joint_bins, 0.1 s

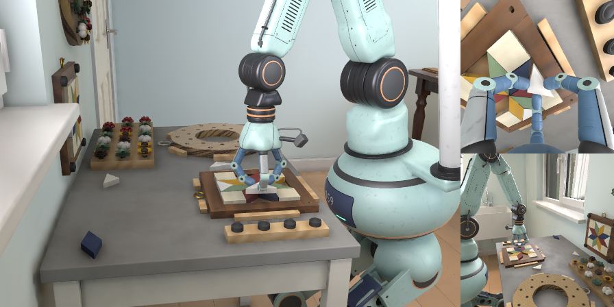R joints -15 7 138 -1 24 -3, 275 91 47, 0 4 -100, 94 33 1, 24, tips 0 -22 132, 18 9 133, -17 9 133. Torso joints 167. Base. Camera 597 993 443, -26 -91 -32, -96 27 1

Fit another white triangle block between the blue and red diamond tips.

128 128 128 127 127 128 18 128 128 128 128 128 128 128 128 128 128 128 128 128
